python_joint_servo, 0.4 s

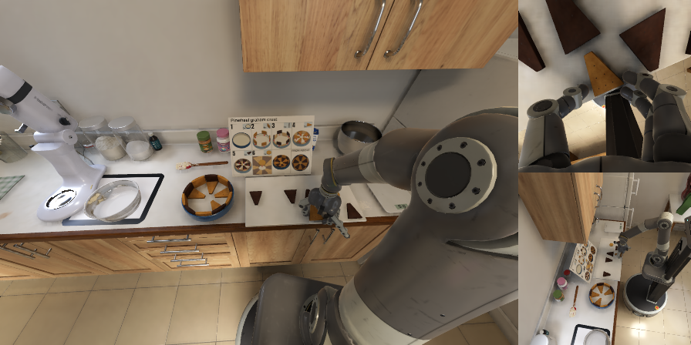R joints 11 5 12 136 -14 46 98, 414 5 37, 0 0 -100, -29 -96 0, 56, tips 0 -40 175, 30 39 178, 0 39 178, -30 125 157. Torso joints 739. Base. Head 11 47. Camera 18 171 694, 67 13 -73, 18 -98 0
arm.servo_j([0.195, 0.094, 0.214, 2.365, -0.238, 0.798, 1.703])
arm.gripper.move(0.056)
arm.move_thumb(0.000, -0.040, 0.175)
arm.move_index(0.030, 0.039, 0.178)
arm.move_middle(0.000, 0.039, 0.178)
arm.move_ring(-0.030, 0.125, 0.157)
torso.move(0.739)
base.move(0.000, 0.000, 0.000)
head.move(0.186, 0.822)

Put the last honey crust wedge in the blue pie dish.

arm.gripper.move(0.047)
arm.move_thumb(0.000, -0.035, 0.176)
arm.move_index(0.030, 0.032, 0.178)
arm.move_middle(0.000, 0.032, 0.178)
arm.move_ring(-0.030, 0.122, 0.159)
head.move(0.184, 0.821)
